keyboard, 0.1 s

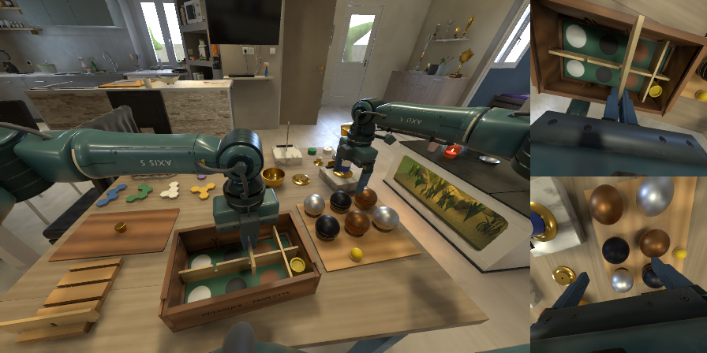R 264 336 476, 0 100 0, 23 0 -97, 110. L -34 334 236, 0 100 0, 97 0 23, 5. Base. Camera 487, 0 57 82, 100 0 0

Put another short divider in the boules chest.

L> f13 w2 x5
